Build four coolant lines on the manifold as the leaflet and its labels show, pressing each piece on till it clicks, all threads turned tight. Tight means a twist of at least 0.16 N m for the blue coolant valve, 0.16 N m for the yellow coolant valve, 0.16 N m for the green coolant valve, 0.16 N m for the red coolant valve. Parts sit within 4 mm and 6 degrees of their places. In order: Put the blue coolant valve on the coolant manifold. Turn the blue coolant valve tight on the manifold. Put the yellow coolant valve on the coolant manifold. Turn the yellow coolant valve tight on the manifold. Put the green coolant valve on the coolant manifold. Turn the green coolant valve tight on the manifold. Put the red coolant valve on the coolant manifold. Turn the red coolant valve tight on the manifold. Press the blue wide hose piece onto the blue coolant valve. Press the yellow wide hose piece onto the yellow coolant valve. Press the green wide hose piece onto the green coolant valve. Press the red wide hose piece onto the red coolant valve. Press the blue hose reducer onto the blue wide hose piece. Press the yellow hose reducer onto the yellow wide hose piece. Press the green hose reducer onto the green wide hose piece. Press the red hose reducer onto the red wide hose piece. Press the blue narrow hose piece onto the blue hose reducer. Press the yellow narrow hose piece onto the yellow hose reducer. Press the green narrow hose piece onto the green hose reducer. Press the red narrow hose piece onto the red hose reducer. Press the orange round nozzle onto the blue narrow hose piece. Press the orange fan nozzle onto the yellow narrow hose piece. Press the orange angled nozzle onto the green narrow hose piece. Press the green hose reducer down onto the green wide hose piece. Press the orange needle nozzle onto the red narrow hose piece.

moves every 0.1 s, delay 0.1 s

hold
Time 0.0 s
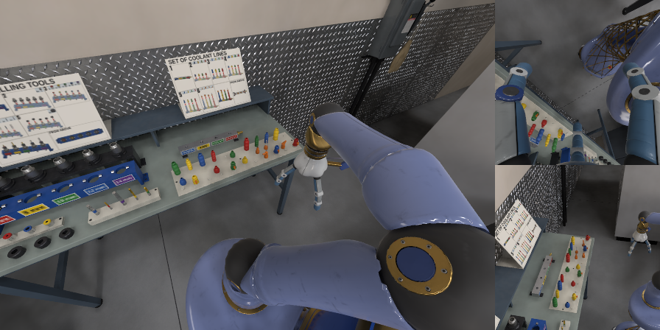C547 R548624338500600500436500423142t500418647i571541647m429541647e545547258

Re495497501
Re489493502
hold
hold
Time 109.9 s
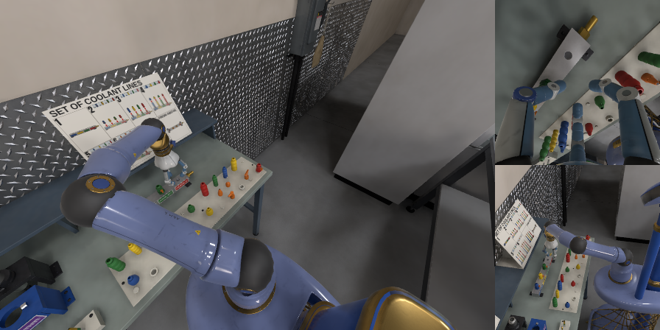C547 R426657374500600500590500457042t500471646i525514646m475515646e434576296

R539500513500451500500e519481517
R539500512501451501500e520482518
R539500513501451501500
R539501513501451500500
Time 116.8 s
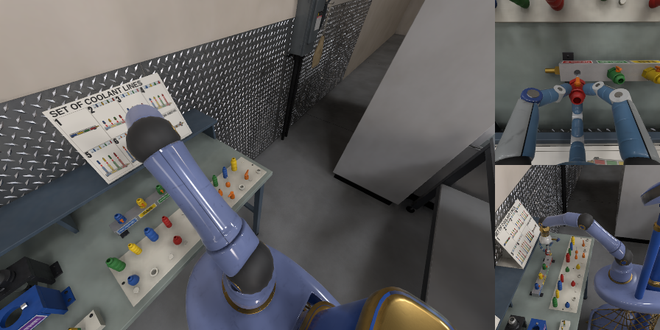C547 R419654385500600500406500465019t500482645i515509645m486508645e458561319

R499515500499497499500
R499524501499497499500
R499529501500497500500
R500525501
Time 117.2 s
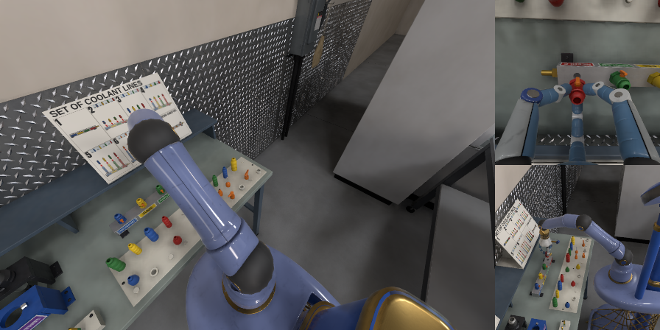C547 R418661385501600499408500462019t500482645i515509645m486508645e456564321

R500517500
R500511500
R500508500
R500505500500500500500
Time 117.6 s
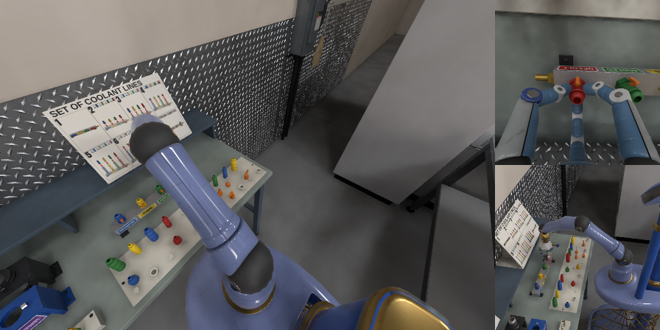C547 R418668385500600500408500461019t500481645i516509645m486508645e455567323

Ri476484484m523487485
hold
hold
R499503501500512500500
R499503501500525500500
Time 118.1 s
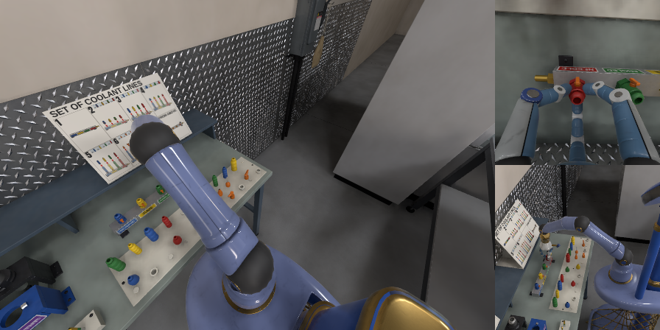C547 R418669385500600500407500462019t500481645i516508645m486508645e455567324

R500503501500540500500e489506493
R500503500499551500500
R500503500499555500500
R500504500500557500500
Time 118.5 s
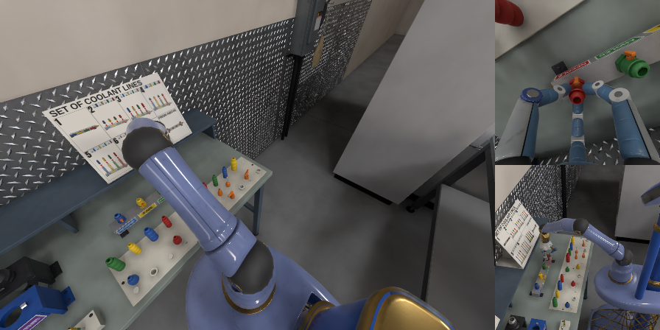C547 R418668385500600499402500521019t500481645i516508645m487508645e451568321

R499504499500557499500
R499504499499557499500i475486483m521485485
R499504499499558500500e486509491
R499504499500558500500e485509490
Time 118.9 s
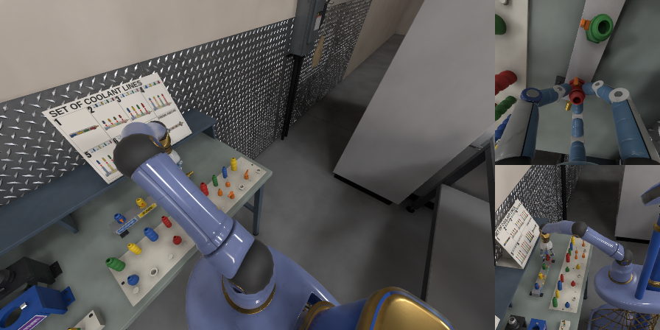C547 R418668385500600499447501585019t500481645i516508645m486508645e447571318

R499504499500557500500e486510490
R498504499500556500500t500520489m523485484e488510492
R498504499500558500500e488510492
R498504499499558499500
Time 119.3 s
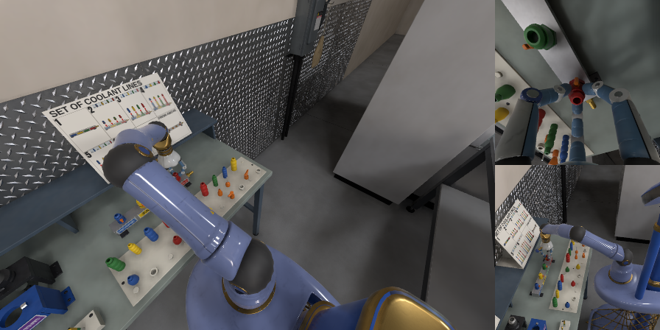C547 R419668385499600500526500597019t500481645i516508645m486508645e442574314

R498504499499558499500t500521489i475485483
R498504499500557500500m524484483
R497504499500557500500i474485482
R497504499500557500500e488514492
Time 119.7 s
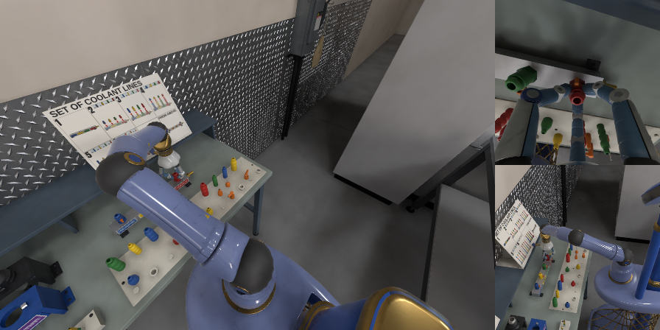C547 R419668385499600501588501547019t500482645i516508645m486508645e438578312

R497504499500557499500e488515492
R497504499500558499500e489515493
R497505499499557500500e490515495
R497505499499557500500t501520490i475484483m523483484
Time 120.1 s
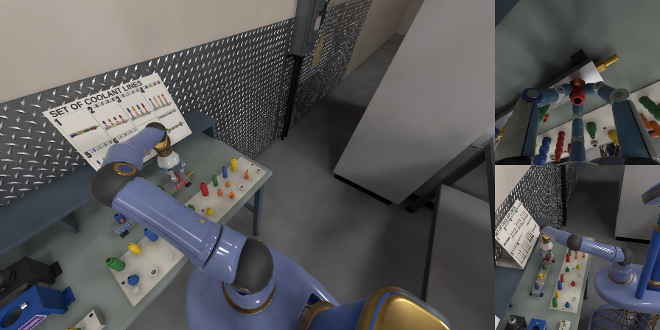C547 R418668385500600501595500468019t500482645i516509645m486509645e434582308

R497505500500557500500
R498505500500556499500
R498505500499547499500
R498505500499535500500t501519490i474485483m521484485e495512499
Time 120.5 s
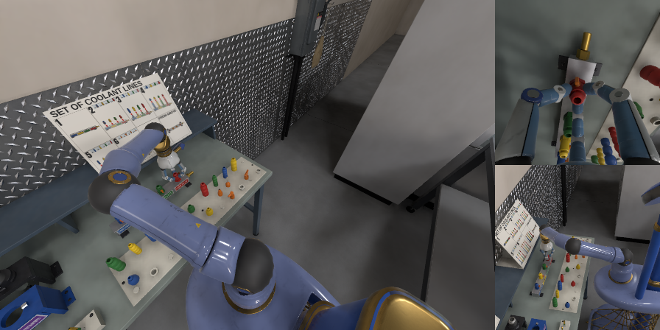C547 R418669385501600501545501411019t500482645i516508645m486508645e431587307

R498505500499520500500
hold
hold
hold
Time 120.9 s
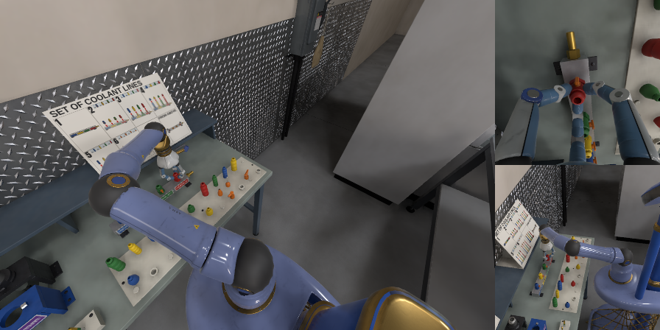C547 R418668385501600501522500402019t500481645i516508645m486508645e430589307

R498504499t500510496i486492494m511491494
Rt500501500i499500500m501500500
Rt500499500i501500500m499500500
R499503500500499500500t500499500i501501500m499501500
R500495501500496500500t500498500m498501500
R502486501499491501500i500500499m498501500
R502486501499483501500
